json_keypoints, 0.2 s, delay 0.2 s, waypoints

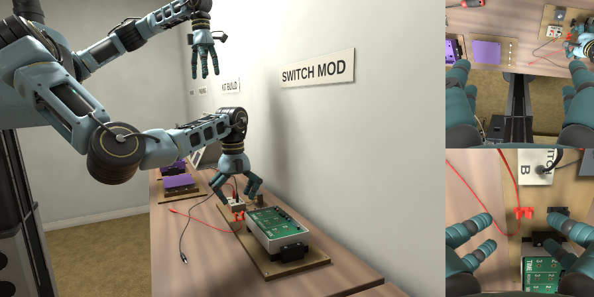R 499 -243 76, -1 0 -100, 99 -10 -1, 58, tips 19 -37 119, 19 37 119, -19 37 119, -19 -37 119. L 519 -5 436, 0 0 -100, 0 -100 0, 112, tips 19 66 131, 19 -66 131, -19 -66 131, -19 66 131. Base. Camera 235 -852 361, 35 91 -21, 92 -37 -7
{"right": {"points": [499.5, -242.9, 195.8, 460.3, -239.0, 76.0, 537.5, -247.1, 75.6], "thumb": [18.6, -37.0, 118.8], "index": [18.6, 36.9, 118.7], "middle": [-18.6, 37.1, 118.8], "ring": [-18.6, -36.8, 118.7]}, "left": {"points": [519.6, -4.9, 556.3, 519.3, -70.5, 436.1, 519.3, 61.2, 436.4], "thumb": [18.6, 66.1, 131.0], "index": [18.6, -66.1, 131.0], "middle": [-18.6, -66.1, 131.0], "ring": [-18.6, 66.1, 131.0]}, "base": [0.0, 0.0, 0.000]}

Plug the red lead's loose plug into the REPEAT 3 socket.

{"right": {"points": [493.8, -236.3, 197.8, 470.4, -237.6, 77.9, 515.5, -235.1, 77.6], "thumb": [18.6, -18.7, 109.3], "index": [18.6, 19.8, 109.2], "middle": [-18.6, 20.0, 109.3], "ring": [-18.6, -20.7, 109.1]}, "left": {"points": [520.1, -4.4, 556.2, 519.8, -70.0, 436.0, 519.8, 61.7, 436.3]}, "base": [0.7, 0.2, 0.000]}
